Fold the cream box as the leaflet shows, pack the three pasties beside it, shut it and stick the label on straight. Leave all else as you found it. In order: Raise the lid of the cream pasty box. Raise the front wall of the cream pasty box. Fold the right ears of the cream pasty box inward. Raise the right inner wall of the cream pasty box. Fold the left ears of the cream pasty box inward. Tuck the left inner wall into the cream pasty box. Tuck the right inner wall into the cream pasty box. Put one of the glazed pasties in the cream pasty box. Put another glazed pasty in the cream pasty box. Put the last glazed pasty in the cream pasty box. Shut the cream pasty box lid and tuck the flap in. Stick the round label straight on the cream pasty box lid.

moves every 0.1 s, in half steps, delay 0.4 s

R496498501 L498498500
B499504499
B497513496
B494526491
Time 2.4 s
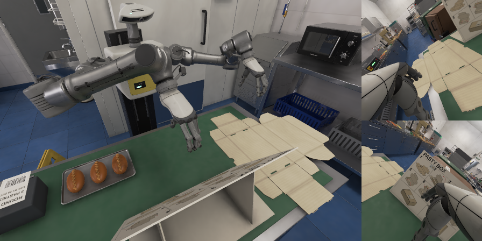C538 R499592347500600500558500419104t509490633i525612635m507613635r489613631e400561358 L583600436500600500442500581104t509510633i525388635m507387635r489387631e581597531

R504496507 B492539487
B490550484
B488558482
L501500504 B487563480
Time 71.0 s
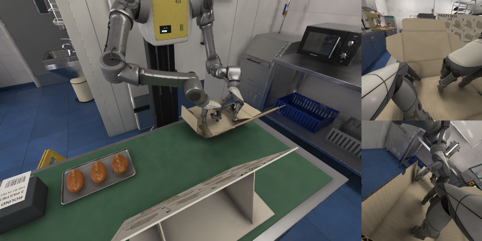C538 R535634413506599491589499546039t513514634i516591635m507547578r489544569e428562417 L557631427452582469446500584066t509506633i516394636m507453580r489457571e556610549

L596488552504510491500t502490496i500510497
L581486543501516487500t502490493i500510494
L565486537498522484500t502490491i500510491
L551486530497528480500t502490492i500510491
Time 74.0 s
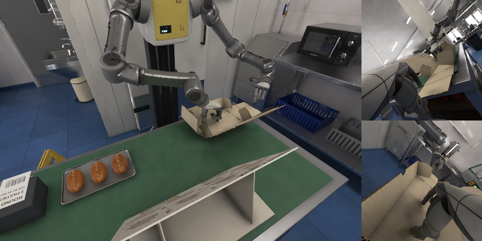C538 R535634413506599491589499546039t513514634i516590635m507547578r489544569e428562417 L603632453469579447540561568022t515476622i517422623m507453580r489457571e596588571

L488518493
L476534486
L466530480500502500500
L463512478500506500500
L464490480502510500500
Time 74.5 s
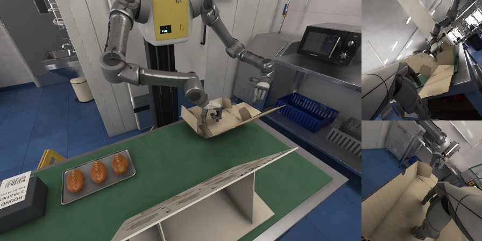C538 R535634413506599491589499546039t513514634i516590635m507547578r489544569e428562417 L603632452469579447540561568022t515476622i517422623m507453580r489457571e596588571

L469472485501514498500
L479452489503520497500
L479440491505522495500e541464481
L471426483508518490500
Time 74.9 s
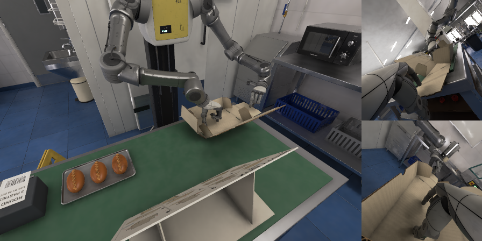C538 R535634413506599491589499546039t513514634i516590635m507547578r489544569e428562417 L597637449468579448541561567022t515476622i517422623m507453580r489457571e594591568

L455424476510514483500t500499500
L443426469513512478500
L436432467514512474500
L433442464515514471500
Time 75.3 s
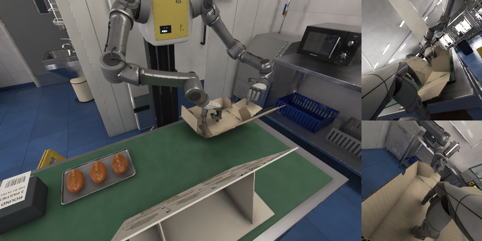C538 R535634413506599491589499546039t513514634i516590635m507547578r489544569e428562417 L592629447464581454551559563023t515477622i517422623m507453580r489457571e598587565

L428452461515514469500t501498500
L421462456513510472500
L419472457510506475500t501497500
L445484471
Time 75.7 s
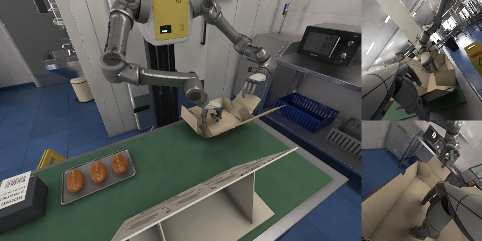C538 R535634413506599491589499546039t513514634i516590635m507547578r489544569e428562417 L582615442473589464564545562024t515477622i517422623m507453580r489457571e607578560

L476492488501502496500
hold
hold
hold
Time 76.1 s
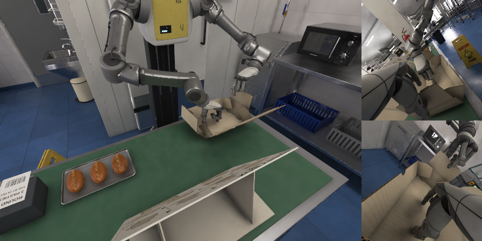C538 R535634413506599491589499546039t513514634i516590635m507547578r489544569e428562417 L568607434489596475576525561023t515477622i517422623m507453580r489457571e610574545

hold
L528494528495494505500
R493520498 L557490560493488512500t500499499
R494498500 L574488578492484517500t500500499
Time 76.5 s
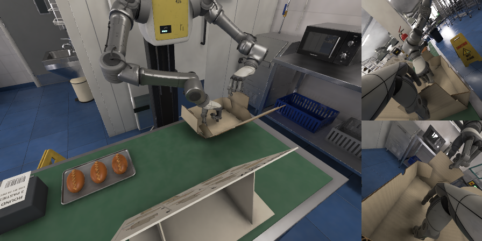C538 R535634413506599491589499546039t513514634i516590635m507547578r489544569e428562417 L565606433491596475577523560022t515476622i517422623m507453580r489457571e609574543

R494474500 L573490576492482517500e507488610
R495444497501500504500 L567498568494478516500t500501500
R490424492503498503500t500498500i500502500m500500502r500500502 L560504565494474516500
R482414488508496506500 L557512560495470514500
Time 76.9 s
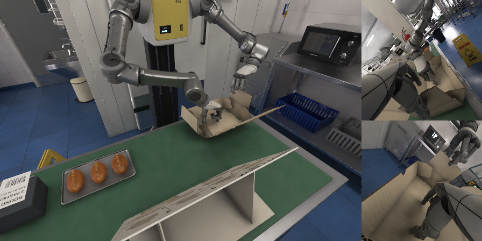C538 R535634413506599491589499546039t513514634i516591635m507547578r489544569e428562417 L570605438488595472573527562021t515475622i517422623m507453580r489456571e611573551

R476408479512496507500i500501500 L556516556497466513500
R475404473515496509500 L555520552499464513500
R475410475515496511500 L552520549499468511500
R483440484512496507500 L531512531498480507500
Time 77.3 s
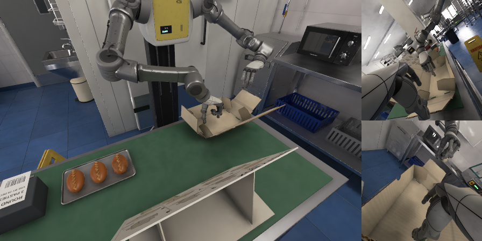C538 R534625412503600492589501546047t512508634i516594635m507547579r489544570e426557414 L584604452482592465559539571022t515476622i517422623m507453580r489456571e611570573

L512504514
R498498499502500501500 L498500500500498500500
R498500500
hold
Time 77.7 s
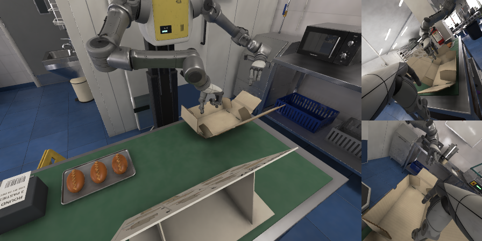C538 R529606408498600500587502549048t511507634i516595635m507547580r489544571e424545409 L595608462482590459537544581022t515476622i517422623m507453580r489456571e607570589

hold
R497498503
R494498501 L497498503
L497498503
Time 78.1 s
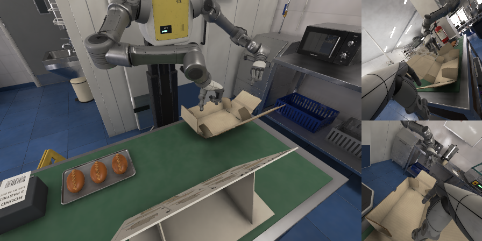C538 R529604407497600503587502549048t511507634i516595635m507547580r489544571e425543409 L597609464483589458534545583022t515476622i517422623m507453580r489456571e606571592

L497498503
hold
hold
hold
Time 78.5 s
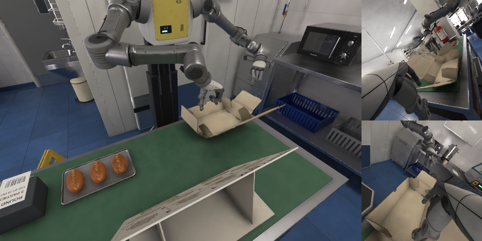C538 R529603407496600503587502550048t511507634i516595635m507547580r489544571e425543409 L597609464483589458534545583022t515476622i517422623m507453580r489456571e606571592

Rt500498500i501503500m499500504r500499501
Rt499493501i503508501m499501522r500498514
Rt498487500i506514500m498523544r499508540
Rt498486499i507513499m500557547r497548557
Rm501560530r499567543
Rt499495499r501557517
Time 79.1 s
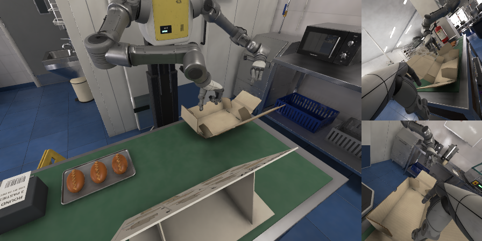C538 R528603407496600503587502550050t511506634i517597635m506547583r489543572e425543409 L597609464483589458534545583022t515476622i517422623m507453580r489456571e606570592

Ri501501500m501517500r501526500
Rr501510498
R499500494502500501500t501504501i500496501m500498500r500500499
R508500465512500505500t501507501i500492501m500492500r500495500
